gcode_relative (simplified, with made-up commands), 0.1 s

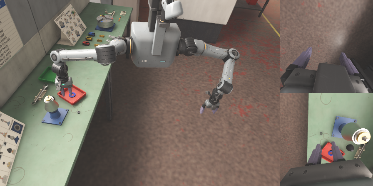R 275 -590 1121, 0 0 -100, 14 -99 0, 34. L 298 444 917, 0 0 -100, 0 -100 0, 94. Base. Camera 1147 -259 2043, -68 12 -72, 9 99 8

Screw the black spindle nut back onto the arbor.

T1 G91 G1 X-0.7 Y4.9 Z-19.8 A-0.3 B-0.3 C6.0 S33.9
